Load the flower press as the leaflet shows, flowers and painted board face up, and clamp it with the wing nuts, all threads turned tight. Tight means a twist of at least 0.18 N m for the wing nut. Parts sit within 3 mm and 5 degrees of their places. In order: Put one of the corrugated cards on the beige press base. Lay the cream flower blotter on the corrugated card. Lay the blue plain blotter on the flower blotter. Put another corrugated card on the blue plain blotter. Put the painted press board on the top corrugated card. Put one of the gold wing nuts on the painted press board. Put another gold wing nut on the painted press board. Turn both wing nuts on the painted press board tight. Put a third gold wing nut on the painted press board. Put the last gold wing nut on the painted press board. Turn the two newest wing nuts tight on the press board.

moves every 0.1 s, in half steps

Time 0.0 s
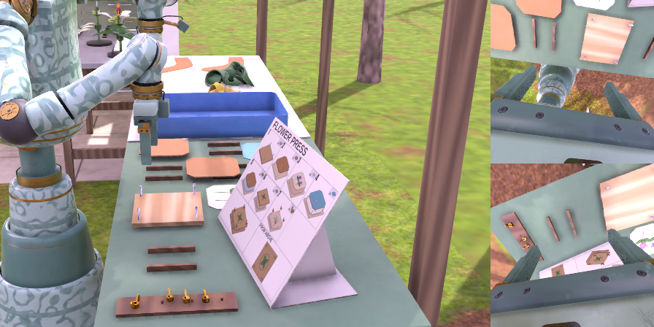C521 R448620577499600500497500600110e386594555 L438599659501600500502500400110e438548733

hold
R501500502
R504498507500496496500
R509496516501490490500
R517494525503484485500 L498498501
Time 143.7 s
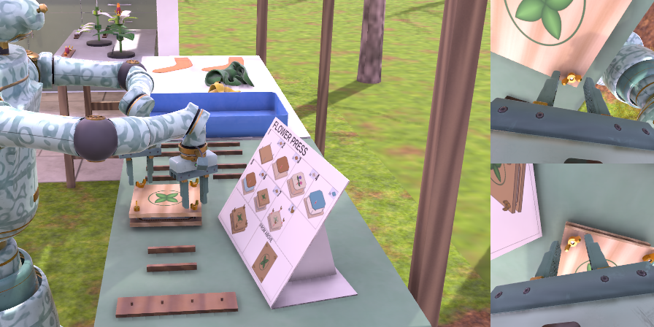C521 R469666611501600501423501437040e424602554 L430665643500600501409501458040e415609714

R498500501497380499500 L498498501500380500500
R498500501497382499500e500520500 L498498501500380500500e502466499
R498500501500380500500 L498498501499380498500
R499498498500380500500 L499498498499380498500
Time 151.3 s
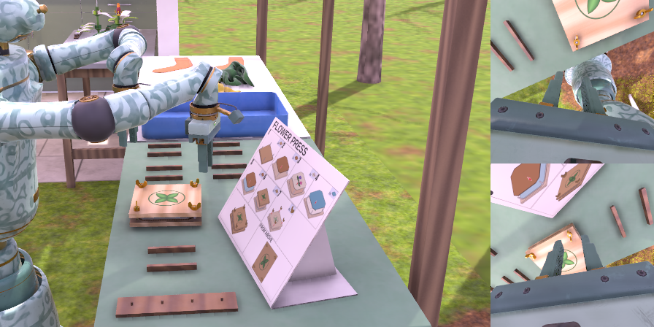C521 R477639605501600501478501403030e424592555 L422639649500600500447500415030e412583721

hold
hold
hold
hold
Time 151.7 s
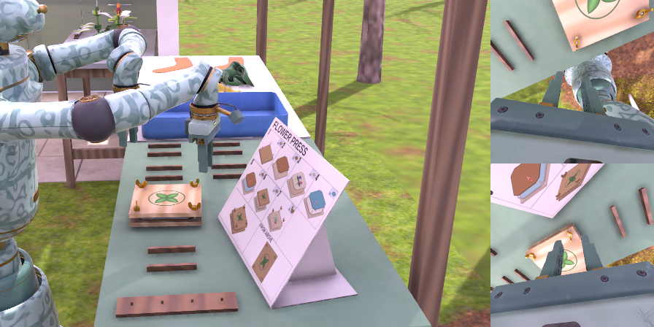C521 R477639605501600501478501403030e424592555 L422639649500600500447500415030e412583721

hold
hold
hold
hold
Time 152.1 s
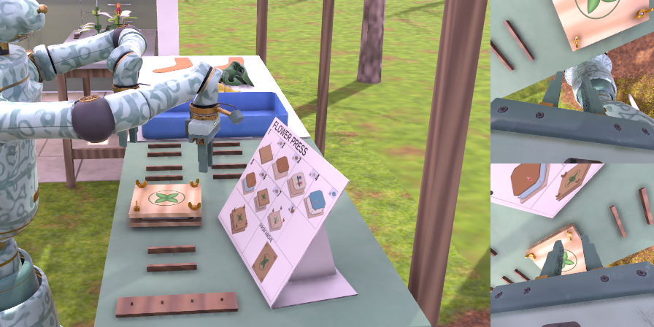C521 R477639605501600501478501403030e424592555 L422639649500600500447500415030e412583721

done
